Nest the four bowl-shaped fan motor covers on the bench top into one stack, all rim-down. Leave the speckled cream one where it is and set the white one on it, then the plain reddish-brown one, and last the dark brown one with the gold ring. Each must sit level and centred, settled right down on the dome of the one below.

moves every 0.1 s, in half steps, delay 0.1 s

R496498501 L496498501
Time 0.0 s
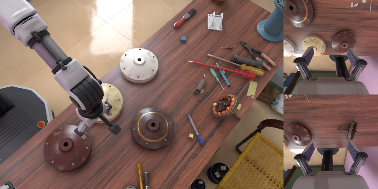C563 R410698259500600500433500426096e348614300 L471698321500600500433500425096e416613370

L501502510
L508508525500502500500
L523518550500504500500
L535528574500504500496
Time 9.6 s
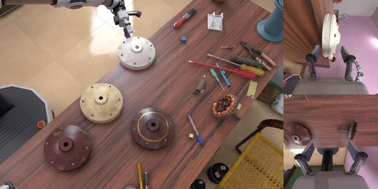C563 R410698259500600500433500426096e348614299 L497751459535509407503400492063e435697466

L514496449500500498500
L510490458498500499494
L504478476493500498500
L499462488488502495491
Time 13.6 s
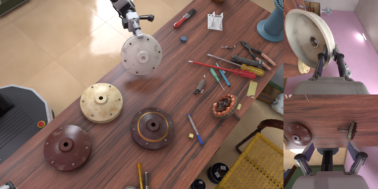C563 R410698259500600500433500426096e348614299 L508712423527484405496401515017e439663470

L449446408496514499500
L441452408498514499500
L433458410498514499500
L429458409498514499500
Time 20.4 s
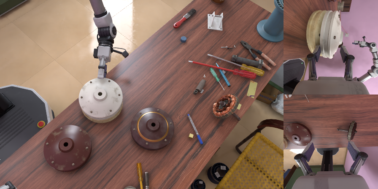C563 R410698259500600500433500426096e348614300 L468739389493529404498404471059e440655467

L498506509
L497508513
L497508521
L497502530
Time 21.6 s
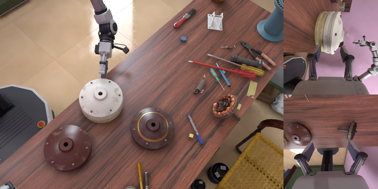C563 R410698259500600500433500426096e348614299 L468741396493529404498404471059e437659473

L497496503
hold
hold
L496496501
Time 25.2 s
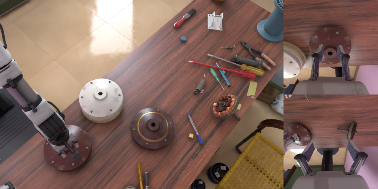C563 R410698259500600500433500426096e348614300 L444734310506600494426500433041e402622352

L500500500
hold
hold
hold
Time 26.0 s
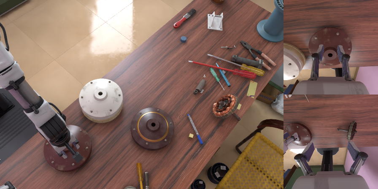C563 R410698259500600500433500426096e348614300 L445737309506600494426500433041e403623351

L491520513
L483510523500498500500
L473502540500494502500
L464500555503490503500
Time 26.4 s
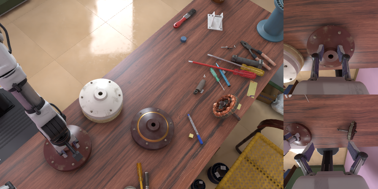C563 R410698259500600500433500426096e348614300 L443740312506600493426500432042e404625351

L458502569505490505500
L453502574505488505497
L452504576508488506500
L452504576506486507500
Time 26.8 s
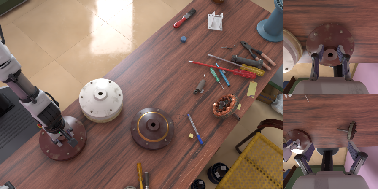C563 R410698259500600500433500426096e348614300 L436740323505600495432500427041e402619353

L453506574508488508500
L458506569506490507500
L468506552505492505500
L476506535
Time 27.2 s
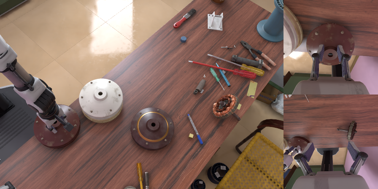C563 R410698259500600500433500426096e348614300 L429740336502600498437500422040e400614355

L486504518
hold
hold
L499496504500498502500
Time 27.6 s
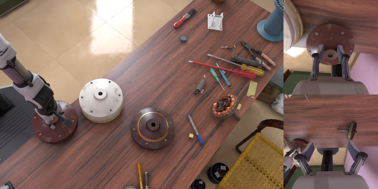C563 R410698259500600500433500426096e348614300 L427740339501600500439500421040e400613356

L500488506497498503500
L506476515489496507500
L509470527480494511500
L512472540473490517500
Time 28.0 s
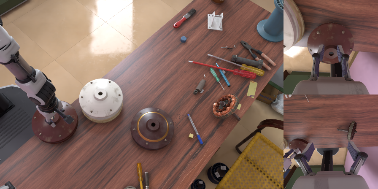C563 R410698259500600500433500426096e348614300 L428737341497600496440495420039e402611359

L512480548468488521500
L513490550466488521500
L509496549464488520508
L506502548465488517500
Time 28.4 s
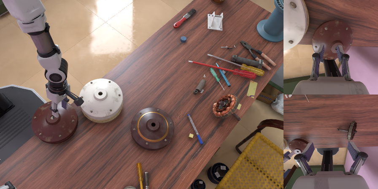C563 R410698259500600500433500426096e348614300 L431734350485595474449470420039e420607382

L504506547465486517519
L501512543465486517500
L498514542465486515505
L495518538465486515500
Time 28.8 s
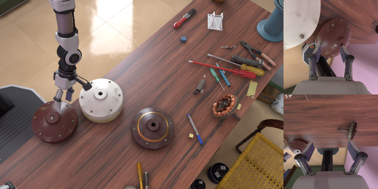C563 R410698259500600500433500426096e348614300 L432736358478584450461446426061e437615412

L493520537464486513500
L490522534464486513500
L488522532464484513500
L484522527464484513500
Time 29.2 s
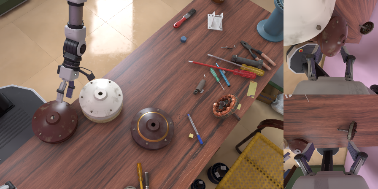C563 R410698259500600500433500426096e348614300 L431740366476567430473426438062e444632439

L481524523464482511500
L480524520463482509500
L477522516463480509500
L476520512463480509500
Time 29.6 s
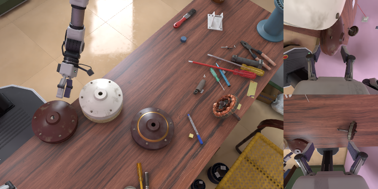C563 R410698259500600500433500426096e348614300 L428744370481546413486411456062e445647451

L473518509465480507500
L475516506464478505500
L474516505464476505500
L475514500464476505500
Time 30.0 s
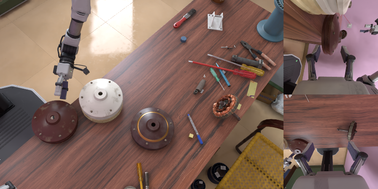C563 R410698259500600500433500426096e348614300 L424748372492523403496403477062e449660442

L477512498466478505500
L481510497472482503500
L485506498480486501500
hold
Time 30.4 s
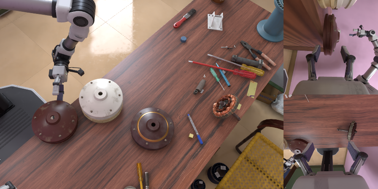C563 R410698259500600500433500426096e348614300 L420751372505503400500400497062e451677424

hold
hold
hold
hold
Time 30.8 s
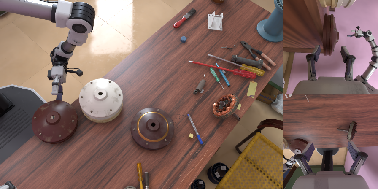C563 R410698259500600500433500426096e348614300 L420751372507500400500400500062e450681419

hold
L496498499
hold
hold
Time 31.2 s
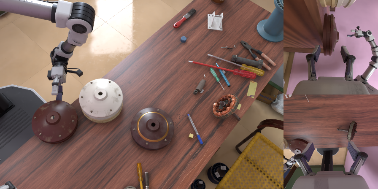C563 R410698259500600500433500426096e348614300 L420751371507500400500400500062e450681419

hold
L499498490
L500498477
L502498458
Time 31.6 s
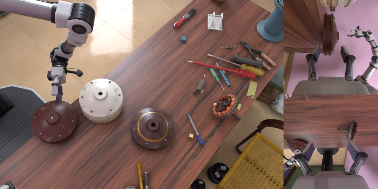C563 R410698259500600500433500426096e348614300 L420751370507500400500400500062e450681419

L501496448
L502494450
L500490459500500500495
L499480473498500499500
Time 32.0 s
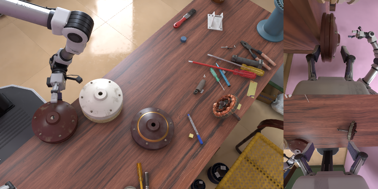C563 R410698259500600500433500426096e348614300 L420751361507500400500400500062e449680407

L498466486496498499487
L498446492489500499500
L498432492485500500479
L498424486483500498500
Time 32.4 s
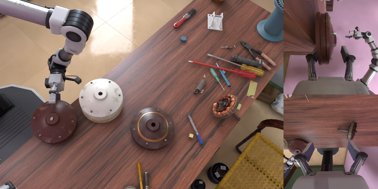C563 R410698259500600500433500426096e348614300 L420744358507496400500400504060e449676405

L498424478483500498482
L500426469485500498500
L501432463485500498494
L501442456487500499500
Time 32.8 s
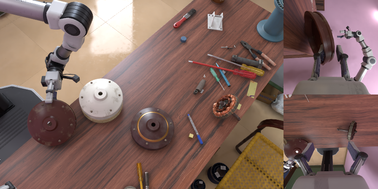C563 R410698259500600500433500426096e348614300 L421730353508486401499401514031e450668404

L501454454489500499500
L500466461
L499476471496500499500
L498486486
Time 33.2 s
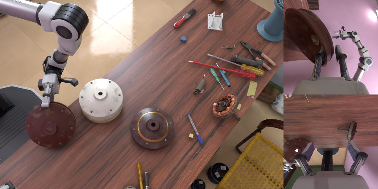C563 R410698259500600500433500426096e348614300 L421722345507481402499402519028e447661395

hold
hold
hold
L498498500500500500471
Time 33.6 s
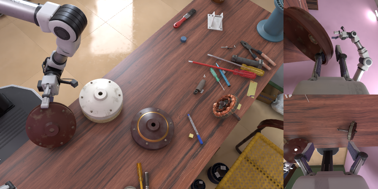C563 R410698259500600500433500426096e348614300 L422721344507480402499402520028e447659392

hold
hold
hold
hold
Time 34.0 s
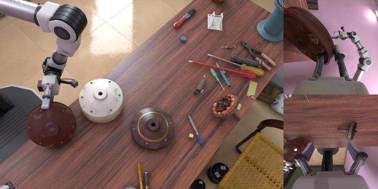C563 R410698259500600500433500426096e348614300 L422721344507480402499402520020e447659392

L496498499
hold
hold
hold
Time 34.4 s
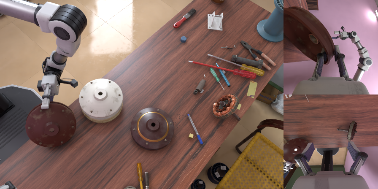C563 R410698259500600500433500426096e348614300 L422721344508480402499402520020e447659392

L508482498498502499500
L522464498498504499500
L545440505498508499500
L562424515498508499500
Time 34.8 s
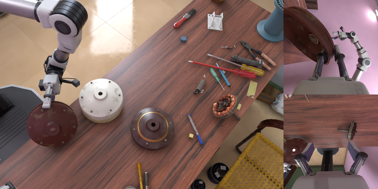C563 R410698259500600500433500426096e348614300 L424717344505480402499402520020e447656395

L575418528498508499500
L582420539498508499500
L587426548498506499500
L586432554498506499500
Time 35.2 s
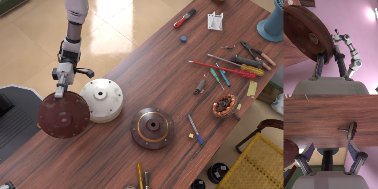C563 R410698259500600500433500426096e348614300 L439703349498480402501402520020e449641424

L585436559495504497500
L586440562495506497500
L584448563495506497500
L580456562496508499500
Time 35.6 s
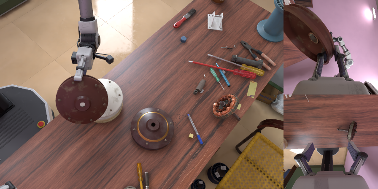C563 R410698259500600500433500426096e348614300 L456692360493480402501402520019e442639454

L562470550496508499500
L540482535496508499500
L519490518
L503494505498502500500
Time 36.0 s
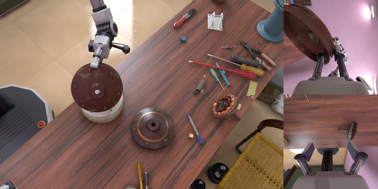C563 R410698259500600500433500426096e348614300 L469688370487479403502402521019e439642464

hold
hold
hold
hold
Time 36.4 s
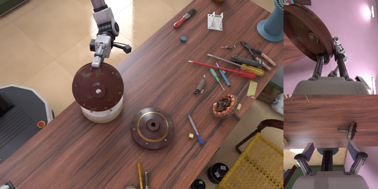C563 R410698259500600500433500426096e348614300 L469688370487479403503402521019e439642463

hold
L494494501
hold
hold
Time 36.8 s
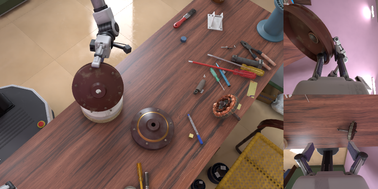C563 R410698259500600500433500426096e348614300 L469688370487479403503402521019e439642463

hold
L494506501
L492522502
L490546502
